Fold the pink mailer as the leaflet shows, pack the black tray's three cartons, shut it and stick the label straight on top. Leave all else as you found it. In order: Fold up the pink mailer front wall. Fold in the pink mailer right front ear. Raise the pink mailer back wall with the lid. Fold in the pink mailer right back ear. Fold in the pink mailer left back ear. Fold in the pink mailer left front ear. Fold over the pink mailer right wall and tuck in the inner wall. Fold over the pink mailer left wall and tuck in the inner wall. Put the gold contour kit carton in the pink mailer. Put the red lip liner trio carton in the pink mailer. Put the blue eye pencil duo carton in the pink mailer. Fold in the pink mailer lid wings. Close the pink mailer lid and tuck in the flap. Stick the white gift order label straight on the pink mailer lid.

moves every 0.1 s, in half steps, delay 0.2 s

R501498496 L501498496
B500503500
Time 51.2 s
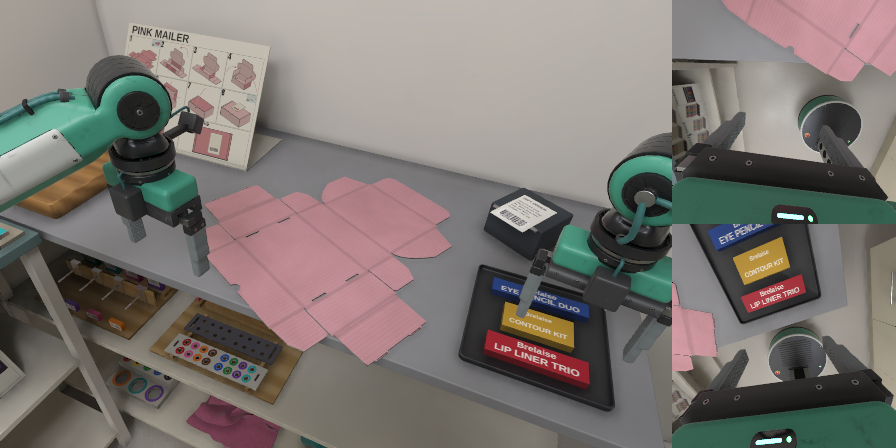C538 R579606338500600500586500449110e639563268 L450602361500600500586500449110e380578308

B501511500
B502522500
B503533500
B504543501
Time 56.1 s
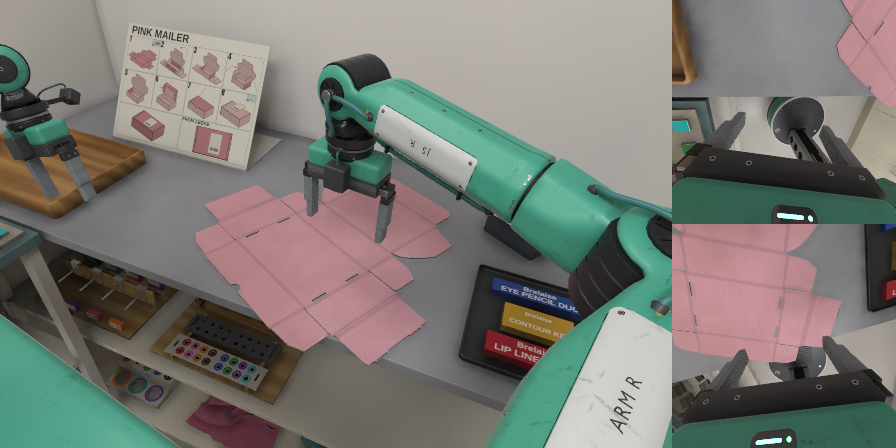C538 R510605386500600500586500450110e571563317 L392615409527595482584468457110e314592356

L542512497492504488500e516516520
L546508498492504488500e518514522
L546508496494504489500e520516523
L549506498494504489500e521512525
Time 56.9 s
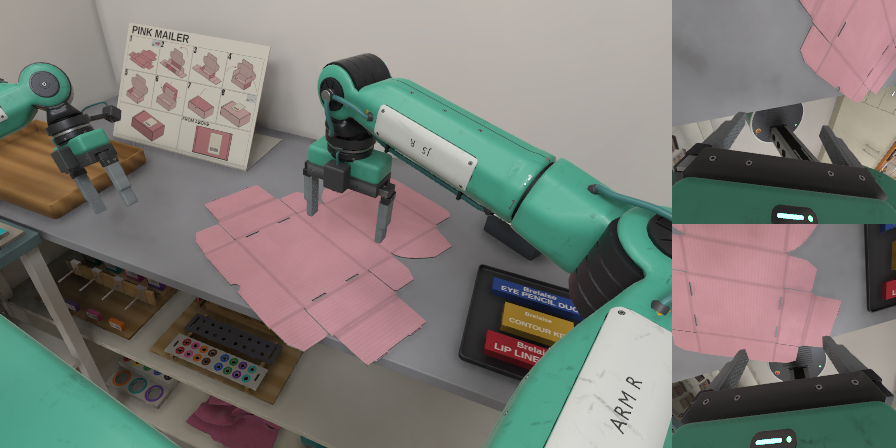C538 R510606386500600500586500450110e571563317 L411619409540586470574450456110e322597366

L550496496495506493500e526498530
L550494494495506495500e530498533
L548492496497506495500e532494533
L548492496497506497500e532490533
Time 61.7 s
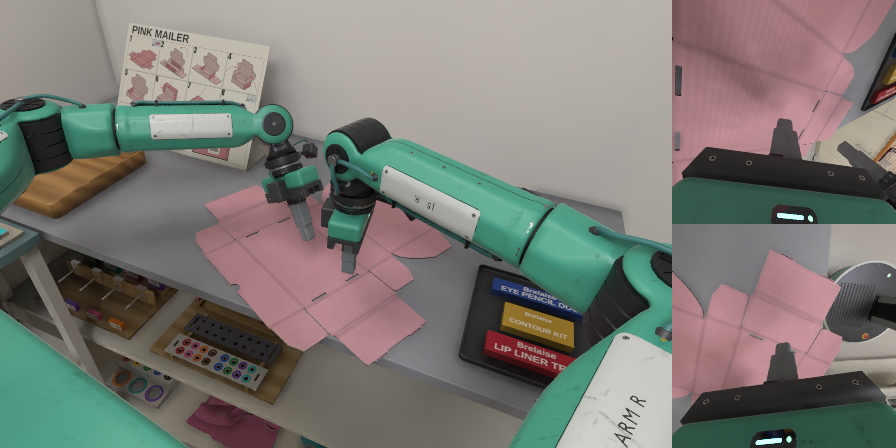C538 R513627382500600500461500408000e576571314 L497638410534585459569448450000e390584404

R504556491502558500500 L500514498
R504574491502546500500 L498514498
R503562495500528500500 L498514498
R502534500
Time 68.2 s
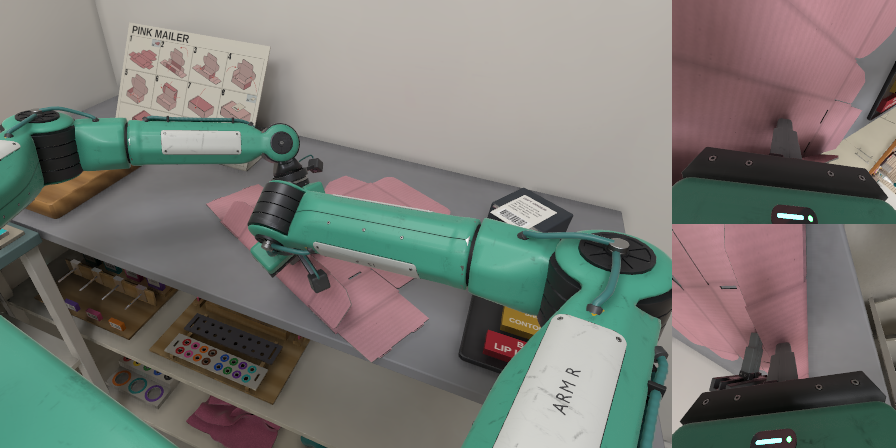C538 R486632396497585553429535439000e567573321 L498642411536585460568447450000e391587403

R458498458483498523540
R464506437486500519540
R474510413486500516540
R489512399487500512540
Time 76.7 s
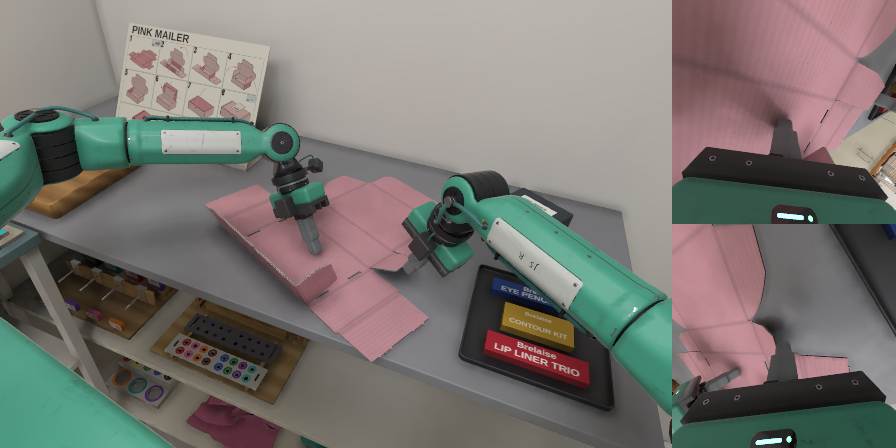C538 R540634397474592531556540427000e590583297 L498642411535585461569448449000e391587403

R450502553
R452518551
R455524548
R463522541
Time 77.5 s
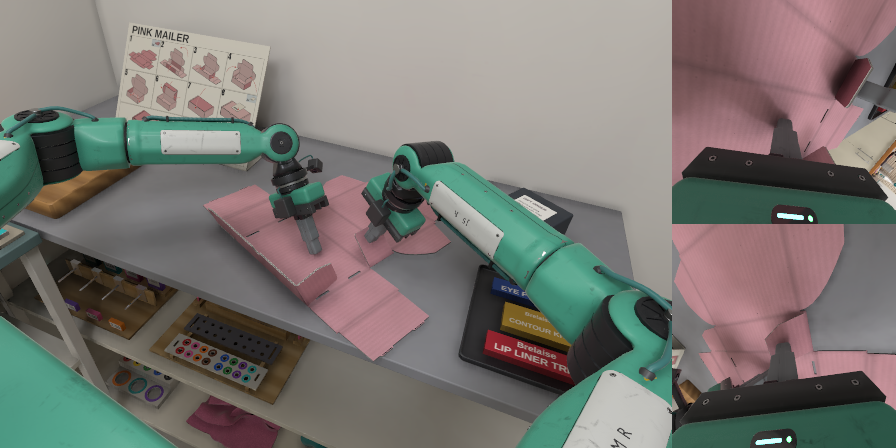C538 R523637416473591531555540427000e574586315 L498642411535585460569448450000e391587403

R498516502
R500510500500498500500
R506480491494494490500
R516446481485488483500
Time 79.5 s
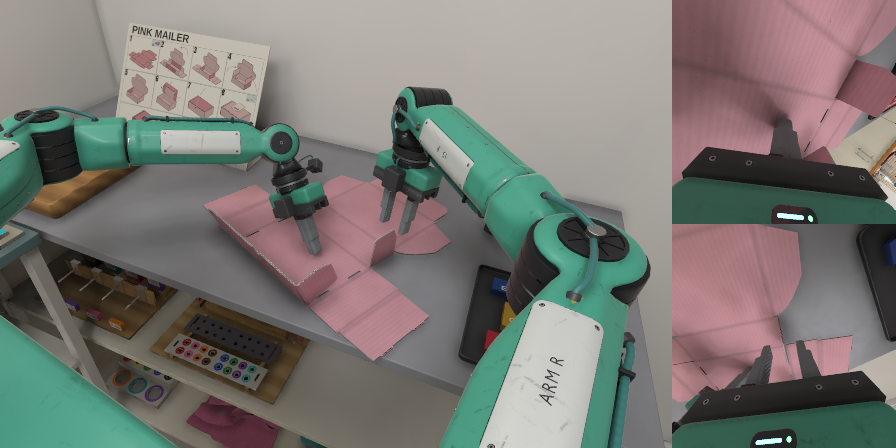C538 R534627411490599491566500425036e561573325 L498642411535585460569448449000e391587403

R503524497
hold
R500500498
R500500498500500500496
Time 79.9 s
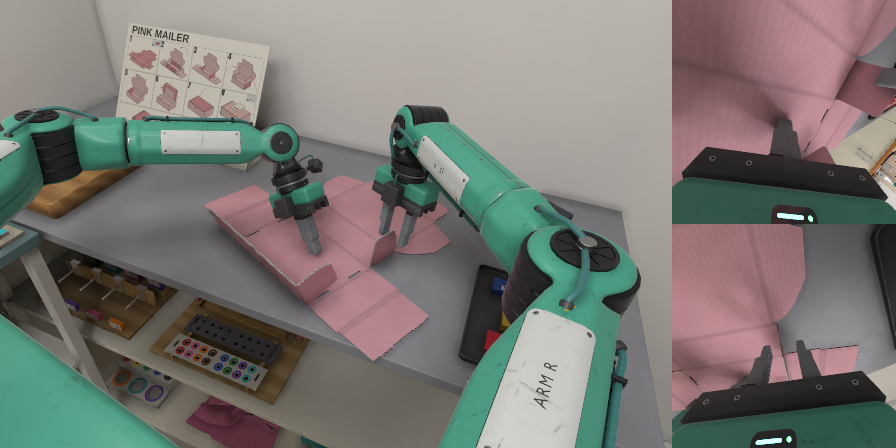C538 R534632411490599491568500426036e561576326 L498642411535585460569448449000e391587403

hold
R502500498500500500496
hold
R500498498500500502496
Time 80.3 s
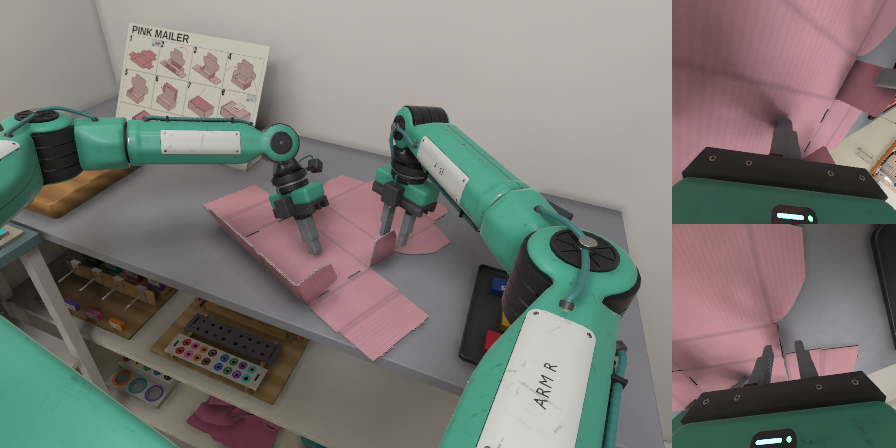C538 R534632411490599491568500426028e561576326 L498642411535585460569448449000e391587403

hold
R500500498500500500496
R500500498
R500500498502500500496
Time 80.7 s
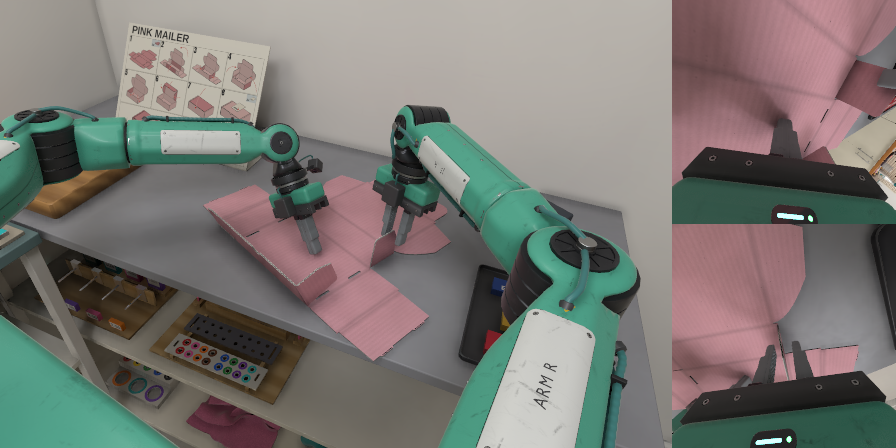C538 R534632411490599490568500426020e561576326 L498642411535585460569448449000e391587403

hold
R502498498500500500496
hold
R500500498500500500497
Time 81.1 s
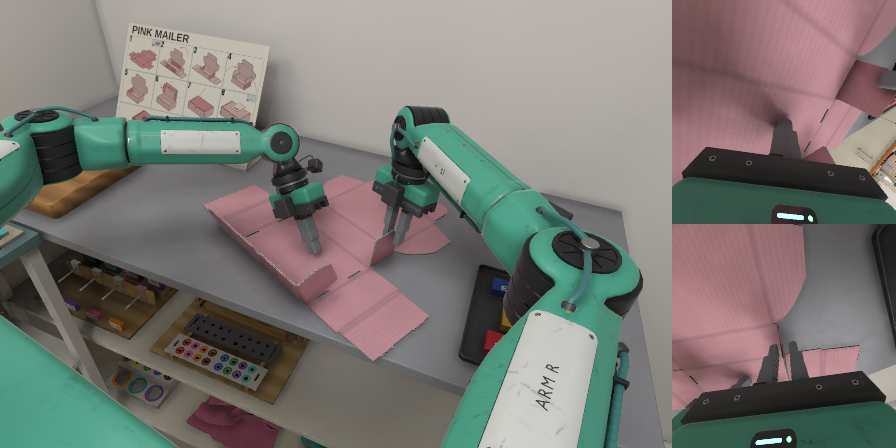C538 R534632411490599491568500426012e561576325 L498642411535585460569448449000e391587403

R500500498
R502500498500500500497
hold
R501498494
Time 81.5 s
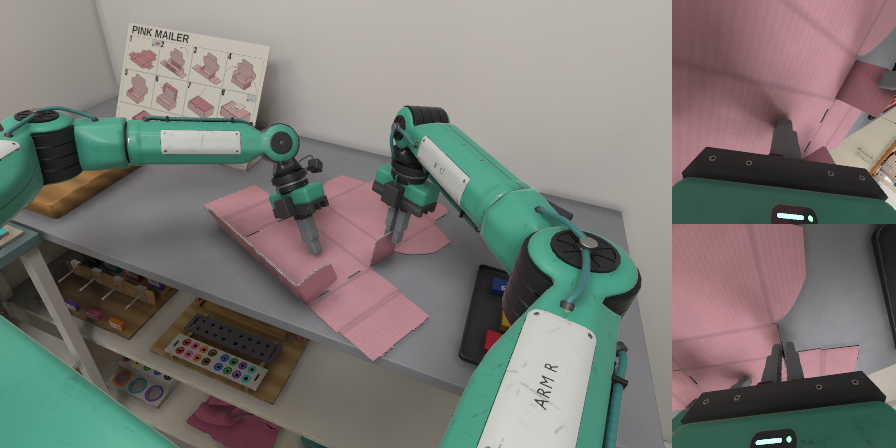C538 R534632412490599491568501427004e561576326 L498642411535585460568448449000e391587403

R491488486503502497500
R478478477506502491497
R468474469506500489500e517474487
R460472465506498491500
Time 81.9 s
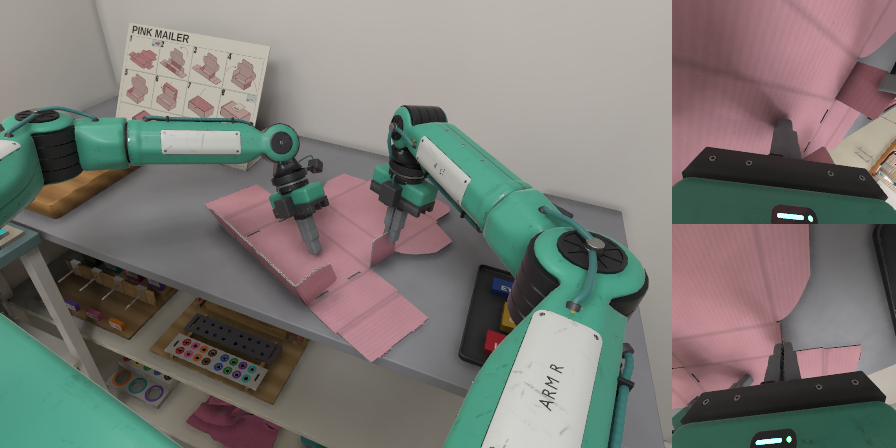C538 R532631410493600494567501425002e564575324 L498642411535585460568447449000e391587403

R455478462505496495506
R451488461503494497500
R453498461505496497506
R455512464505496495500
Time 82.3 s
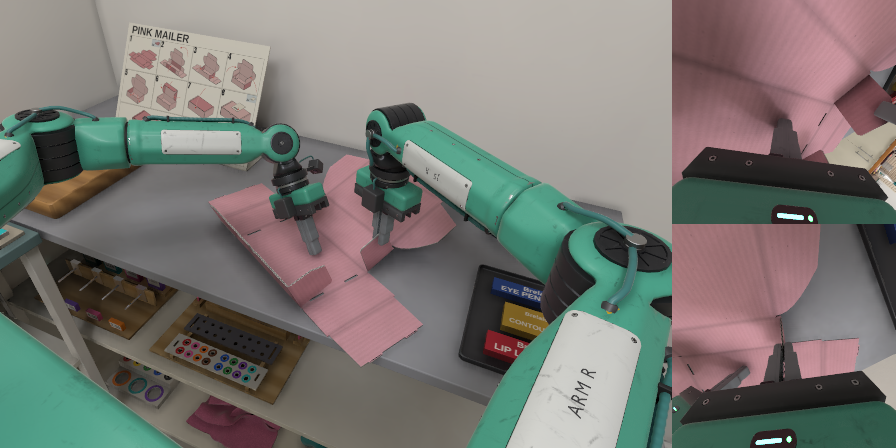C538 R526627403501600501566500425003e568570320 L498642410535585460569448449000e391587403

R459526465506496493500
R460536467504496493500
R467546471504496493500 L496504499
R474552476504496493500 L489494502
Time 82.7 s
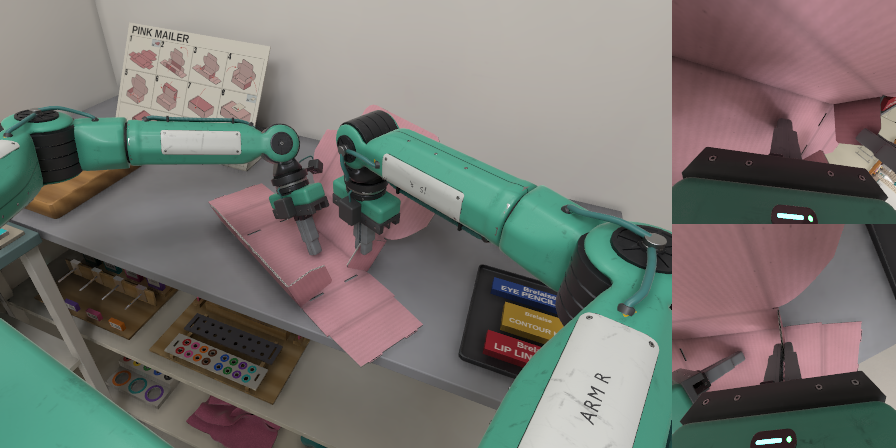C538 R517629397507600507566501425004e570569319 L498642410535585460568448449000e391587403

R485554484503498495500 L483486504
R493550492498498498506 L476484509
R499546494 L477482513
R499536494 L477486513
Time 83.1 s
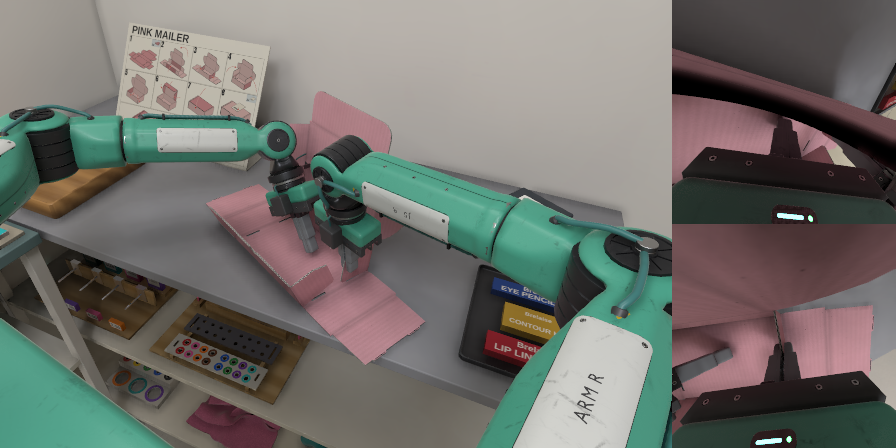C538 R514637394511599510568501426002e569572319 L495640411535585460569448450000e388586403

R501536494 L475488513
R501540494 L476490515
R503536495 L486494509
R503536495
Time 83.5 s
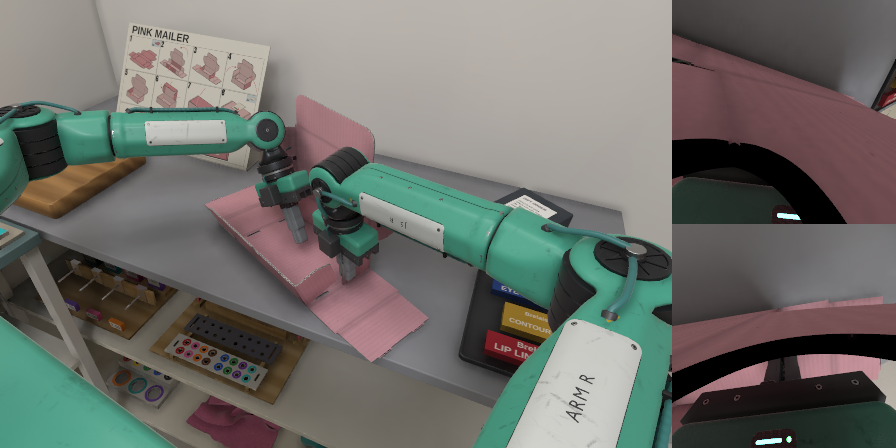C538 R513640394511599510568500426003e569573320 L489637415535585460569448449000e384585403

R503530497
hold
R503524497
hold
L502500500
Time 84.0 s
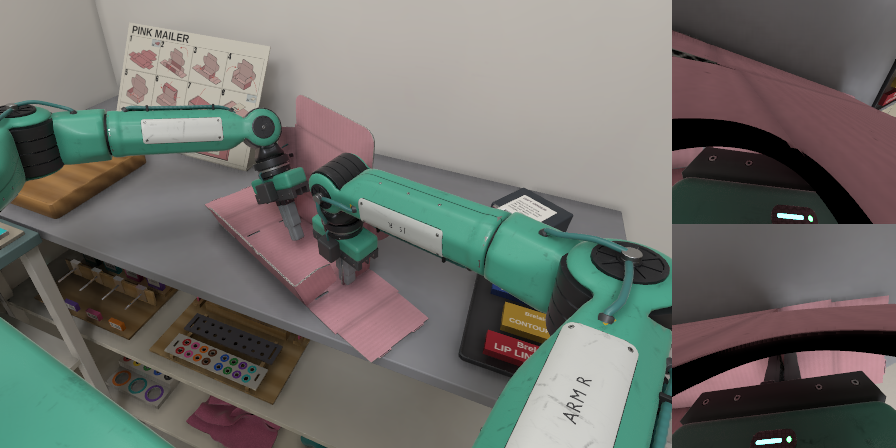C538 R513642394510599510568501426003e569574320 L489638415534585460569448449000e384585403

hold
R503522497498500500490 L486496509510510494530
R503520497 L458486526527526479500e450492493
R503518497 L439484546542538468500e423492486
L438486558544542465500
L445492564544542466500
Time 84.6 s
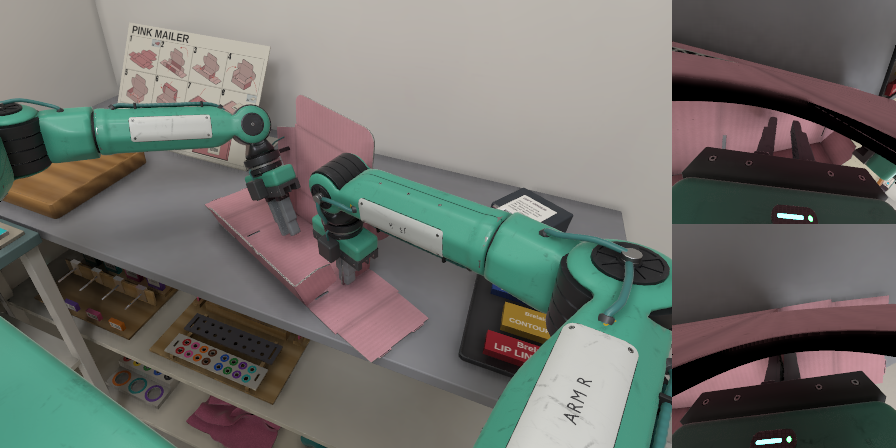C538 R513642394510599510568500426002e569574320 L482636420540586469553450431030e374584401

L449498567546542467500
L458498571546542467500
L469500577546544467500
L478504581544544466500
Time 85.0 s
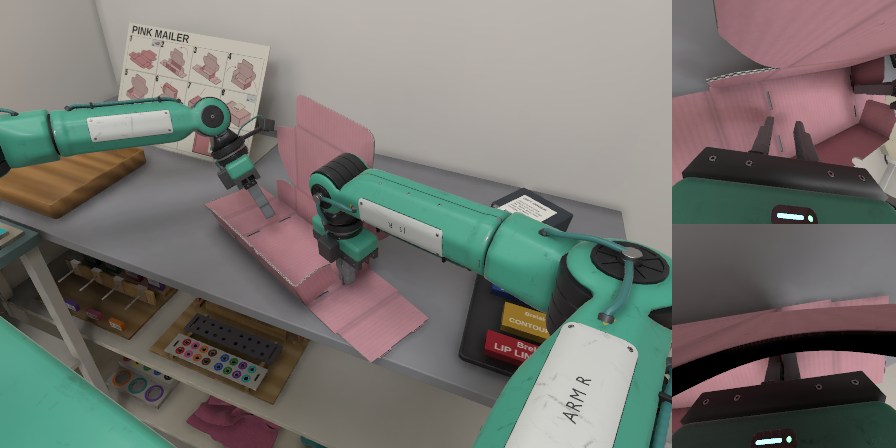C538 R513642394510599510568500426002e569574320 L471635435554582482517468407030e362587397

L482506582544542466500e503532497
L506506577535528469540e520528502
L549508566520502472540
L578510527507486479529
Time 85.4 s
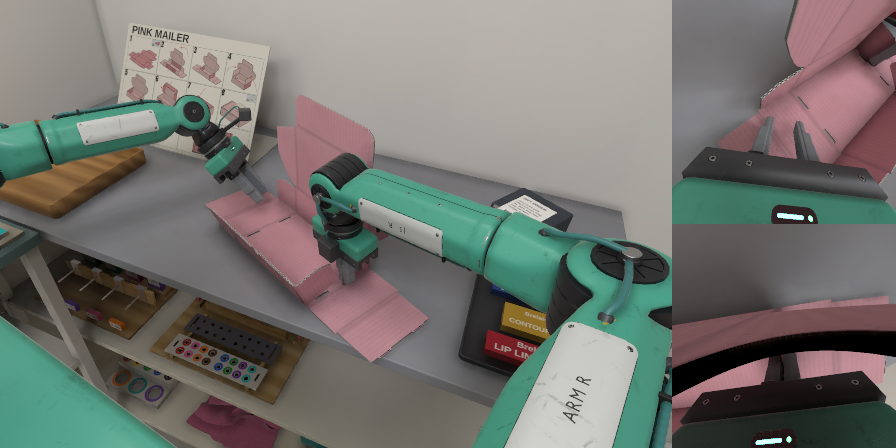C538 R513642394510599510568500426002e569574320 L468636452568572488486497401043e361593396

L584510471501484488500
L563504446499490494500
L532504458
L504502472500498500460e488494497
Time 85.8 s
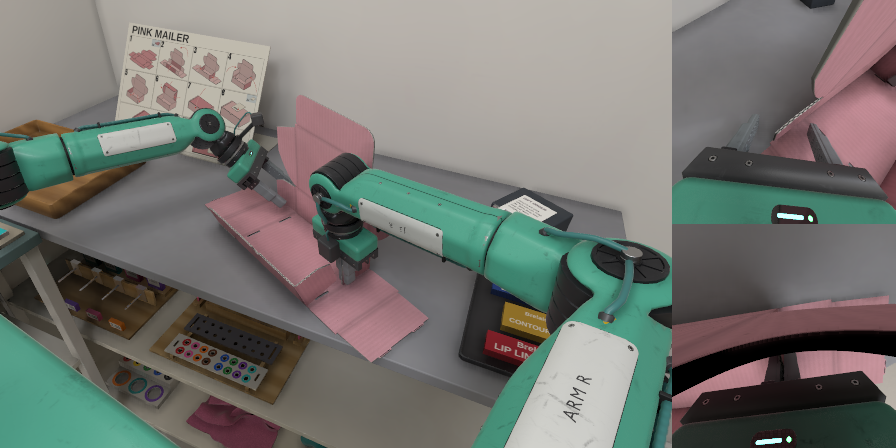C538 R513642394510599510568500426002e569574320 L483638450576564495494500400072e367598397

L493500466500500500460e480492496
L493498466500500500460
L501500478500500500467
L490498481498500500521
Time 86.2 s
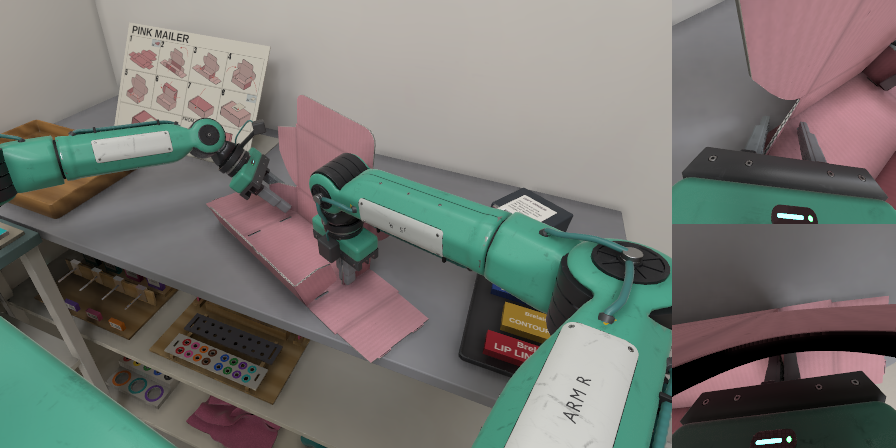C538 R513642393510599510567500426002e569574320 L482638444576564496495500400024e362596395

R503518497 L464496470496500499500
L452490457495500503500
L461480451496500507500
L487478446501502515500
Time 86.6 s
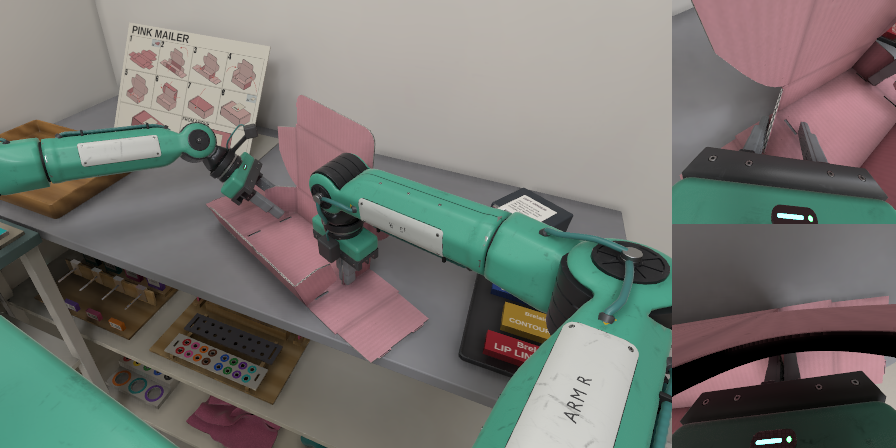C538 R513642393510599510568500426002e569574320 L476637439576564496496498400045e355596393

L512482445510502519500e501468506
L533486450516500520500e523466517
R503518497498500500500 L549490453518502522500
L559496464518502522500
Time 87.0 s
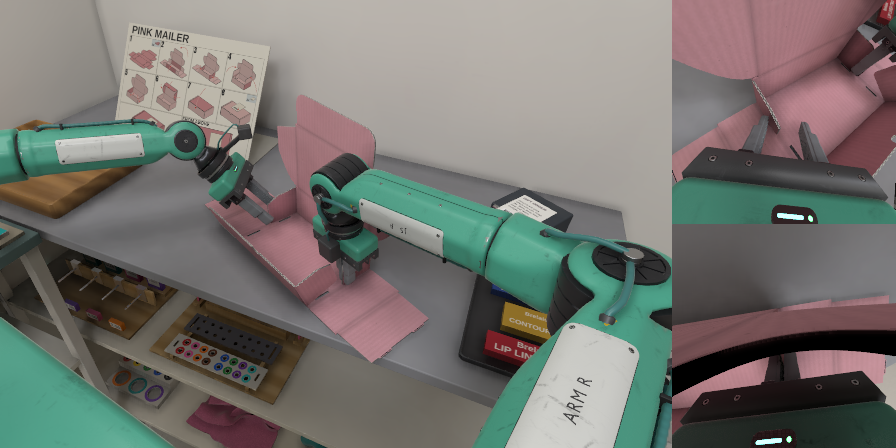C538 R513642393510599511567501426002e570574319 L476634428568573500496504400045e353589393

L562500479517500518500
L557502494514498513500
L546500504509500508500
L529498506
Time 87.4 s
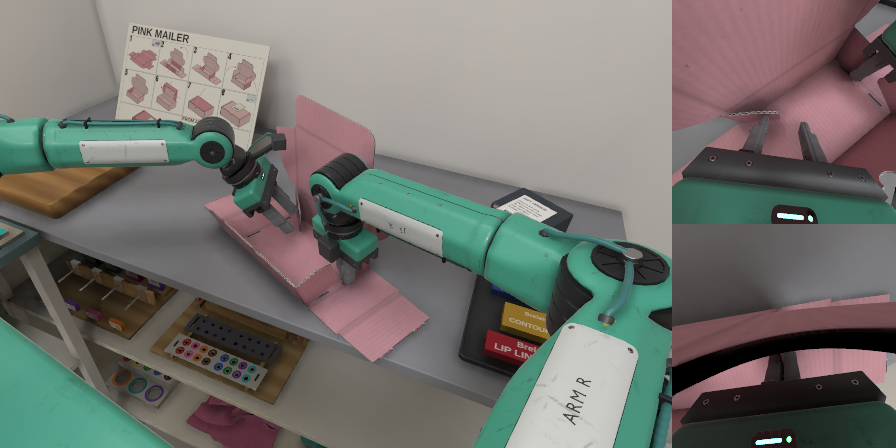C538 R513642393510599510567501426002e569574320 L488634424558581509495515401045e366586398

L512500503502500500500
L506500499
hold
hold
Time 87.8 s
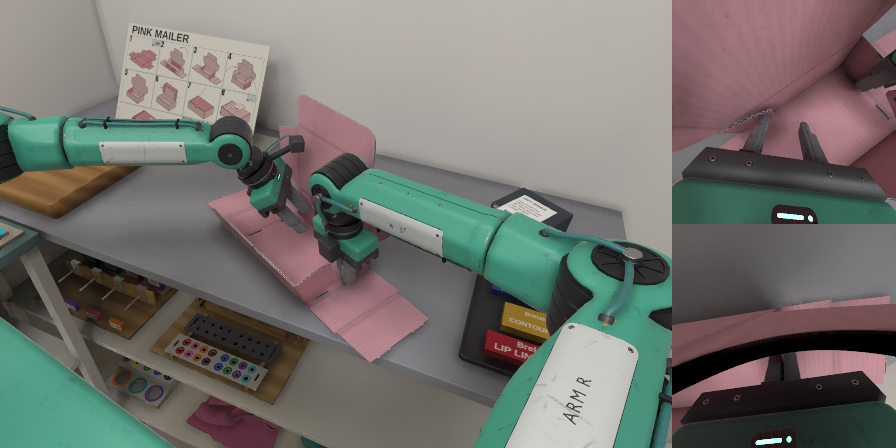C538 R513642393510599510567501426002e569574320 L491634425556582511495517402045e370586400

L471490492489502502500
L437476489481506504528
R501516496 L416456500486520507500
L414444510494536509500
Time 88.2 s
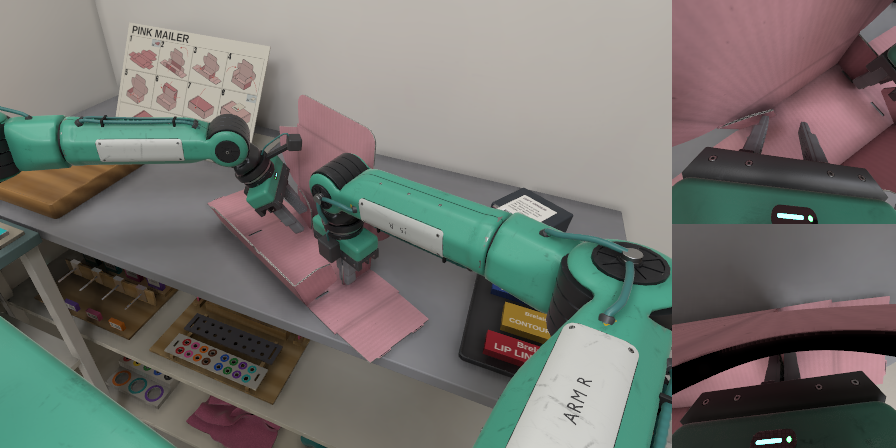C538 R513642393510599510567501426002e569574320 L486632424555583505494510401051e365585398

L408446509498544510500e460476485
L399456503500546510500e457474483
L395466496500544510500
L394474489500544510500
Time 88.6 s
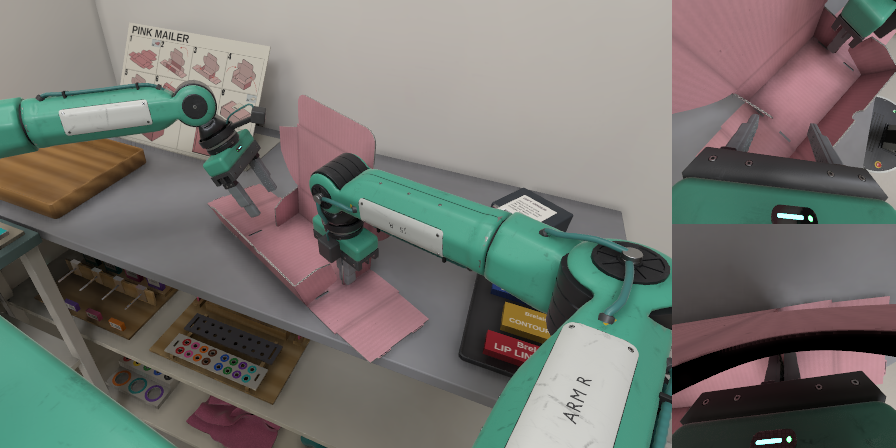C538 R513642393510599510567501426002e569574320 L467622425548587489466507406073e355580395

L394488479499546512500
L396502471499546512500
L401520466498542510500
L411540467498536508500
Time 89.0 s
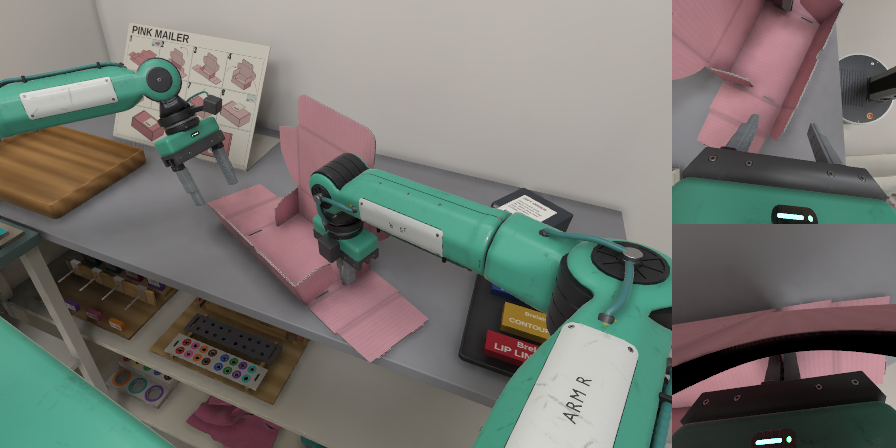C538 R513642393510599510567500426002e569574320 L445619422536590476438504422073e345579389

L438570474499524506500
L472586486e490514492
L514564511500504502500
L542522534
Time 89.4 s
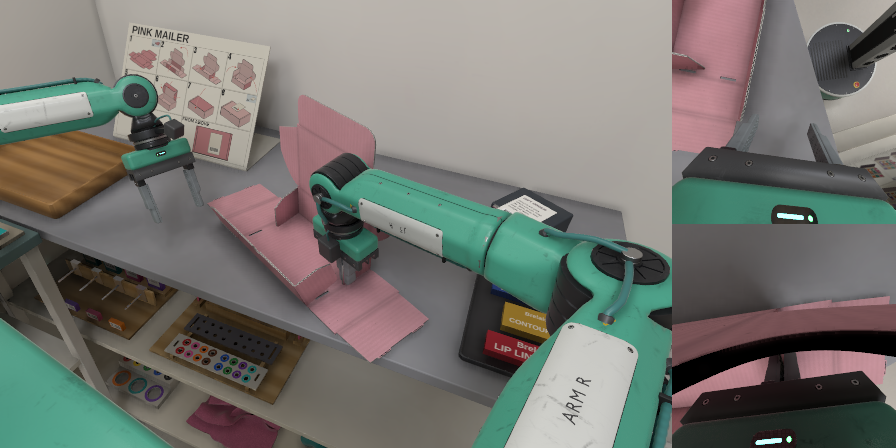C538 R513642393510599510567500426002e569574320 L432632417527591469425500434073e338582384

L561500542
L563498538
L568500527
L573500512
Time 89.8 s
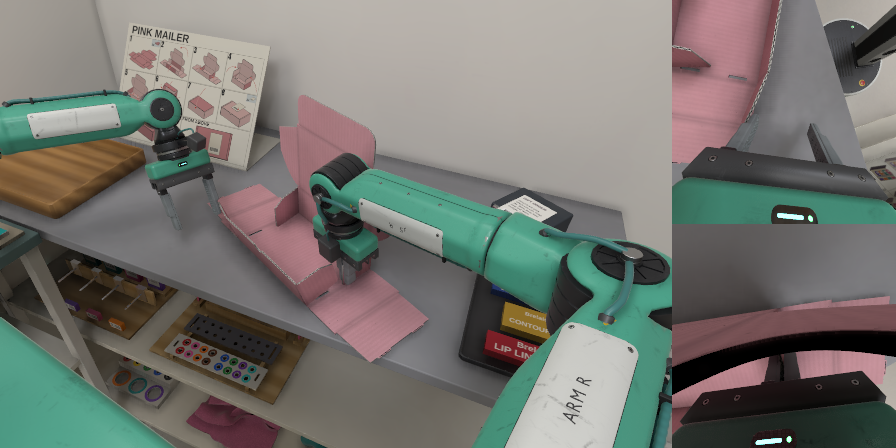C538 R513642393510599510567500426002e569574320 L442635424527591469424500435072e349583391

L572500491
L569500474e543502517
L562498458e534498513
L556498447500500500478
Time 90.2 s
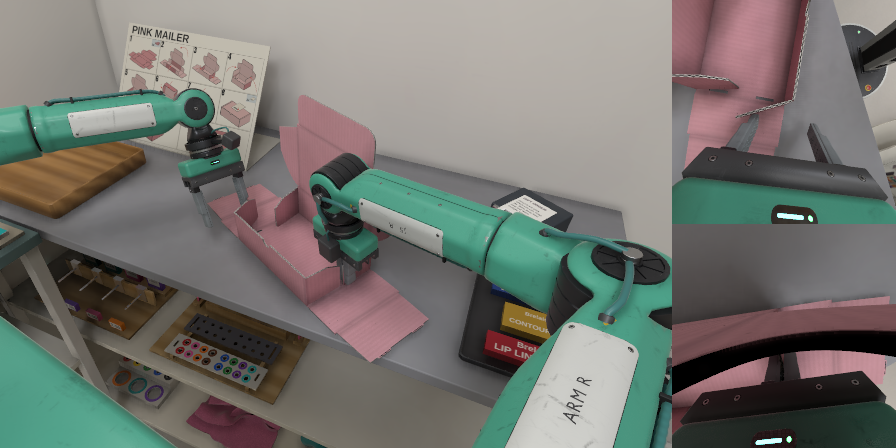C538 R513642393510599510567500426002e569574320 L457635424527591469425500434072e360585396

L548500439
L540498439500500500460
L525498458500500498460
L512498484500500500467
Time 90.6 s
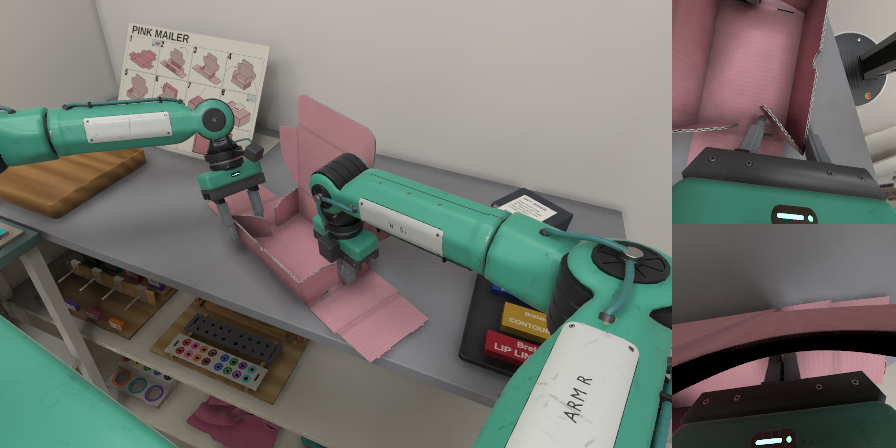C538 R513642393510599510567500426002e569574320 L466635413527591469425500434033e364585398

hold
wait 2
L500498498
L500498498500502500530
L500494502
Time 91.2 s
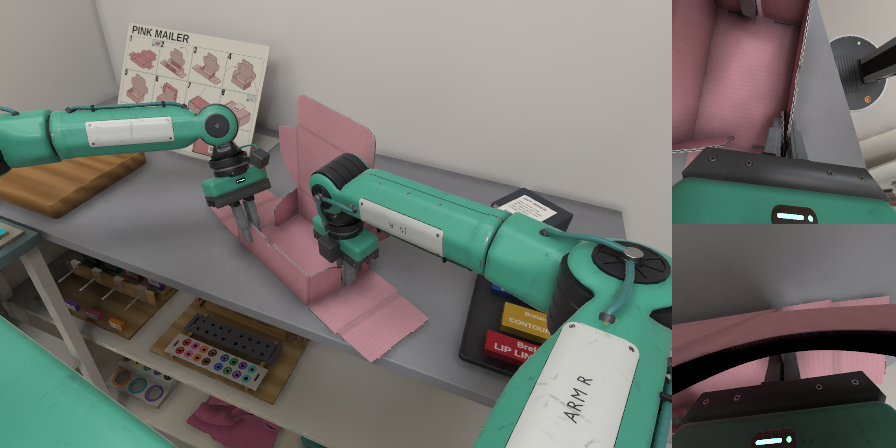C538 R513642393510599510567501426002e569574320 L468635411527591470425500434010e365585398

L496488509500502500540
L485474523500500500540
L476458536500500500522
L475444540e498472502
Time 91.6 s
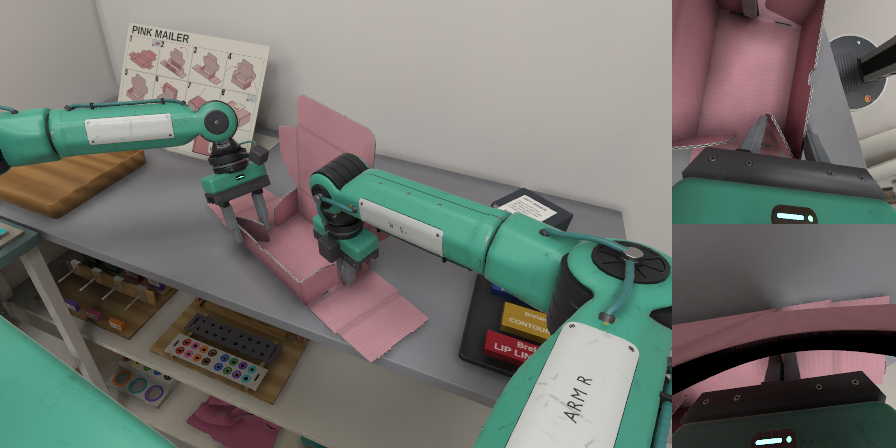C538 R513642393510599510567500426002e569574320 L466633413527591470425500434070e364584398

L480440537500496500462
R503516497495500503500 L493454525500470500500
R503514497492500507500 L504476517500444500500
R501514496490498510500 L511486515500430500500
